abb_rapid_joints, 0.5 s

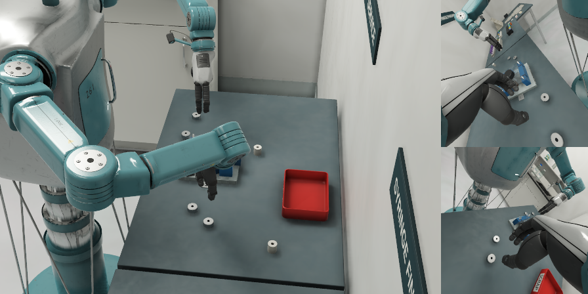R joints 85 50 -84 90 119 -79 -80, 443 -214 113, 1 -1 -100, -42 91 -1, 36, tips 15 21 124, 24 72 125, 7 72 125. L joints 85 61 -90 127 87 -49 -12, 375 144 107, 0 0 -100, -26 97 0, 52, tips 15 -13 124, 24 -81 126, 6 -80 125. Torso joints 343. Base. Camera 600 -1296 1062, -9 79 -61, 99 12 0
T_ROB_R: MoveAbsJ [84.6,50.4,-83.9,90.1,118.7,-79.4,-79.8], vmax, fine, tool0;
T_ROB_R: g_MoveTo 35.8;
T_ROB_R: Set_thumb [15.1,21.2,124.4];
T_ROB_R: Set_index [23.9,72.2,125.3];
T_ROB_R: Set_middle [6.8,71.7,125.1];
T_ROB_L: MoveAbsJ [84.9,60.8,-90.4,126.5,86.9,-49.1,-11.5], vmax, fine, tool0;
T_ROB_L: g_MoveTo 51.9;
T_ROB_L: Set_thumb [15.1,-13.4,124.2];
T_ROB_L: Set_index [24.0,-80.7,125.6];
T_ROB_L: Set_middle [6.5,-80.0,125.0];
Set_torso [343.3];
Set_base [0.0,0.0,0.0];

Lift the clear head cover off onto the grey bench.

T_ROB_R: MoveAbsJ [87.2,63.8,-89.1,117.5,91.6,-50.1,-14.0], vmax, fine, tool0;
T_ROB_R: Set_thumb [15.0,21.4,124.4];
T_ROB_R: Set_index [23.4,71.8,125.3];
T_ROB_R: Set_middle [6.8,71.6,125.1];
T_ROB_L: MoveAbsJ [85.9,34.3,-90.1,112.2,78.0,-51.0,3.9], vmax, fine, tool0;
T_ROB_L: g_MoveTo 52.5;
T_ROB_L: Set_thumb [15.1,-14.2,124.0];
T_ROB_L: Set_index [24.3,-80.4,125.6];
T_ROB_L: Set_middle [6.5,-80.2,125.1];
